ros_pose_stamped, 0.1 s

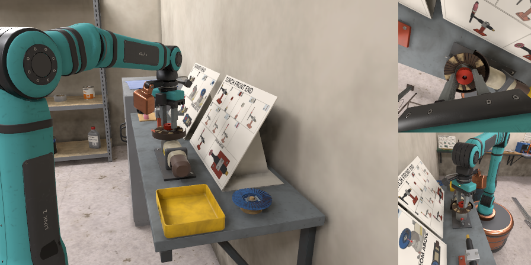R 372 504 119, 0 0 -100, 68 -73 0, 36. Camera 316 -582 445, 14 94 -31, 99 -15 0
pose: {position: {x: 0.3717, y: 0.5041, z: 0.1192}, orientation: {x: -0.930, y: -0.368, z: -0.003, w: 0.001}}
gripper: {position: 0.0365}

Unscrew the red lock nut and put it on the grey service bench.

pose: {position: {x: 0.3709, y: 0.5037, z: 0.1225}, orientation: {x: -0.919, y: -0.393, z: -0.002, w: 0.001}}
gripper: {position: 0.0003}
